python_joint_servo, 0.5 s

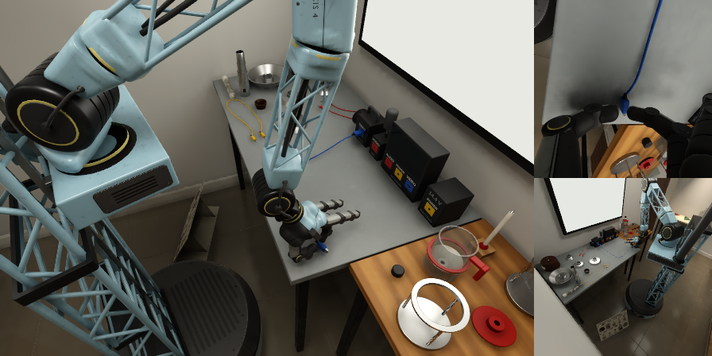R joints 34 56 -6 140 -17 -40 -27, 441 -273 827, 39 -15 -91, 92 13 37, 12, tips 0 -19 158, 30 125 157, 0 16 160, -30 125 157. Torso joints 646. Base. Camera 119 -599 1562, 33 61 -72, 84 -54 -6
arm.servo_j([0.602, 0.969, -0.097, 2.438, -0.297, -0.706, -0.465])
arm.gripper.move(0.012)
arm.move_thumb(0.000, -0.019, 0.158)
arm.move_index(0.030, 0.125, 0.157)
arm.move_middle(0.000, 0.016, 0.160)
arm.move_ring(-0.030, 0.125, 0.157)
torso.move(0.646)
base.move(0.000, 0.000, 0.000)

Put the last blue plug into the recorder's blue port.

arm.servo_j([0.604, 0.976, -0.093, 2.438, -0.289, -0.717, -0.471])
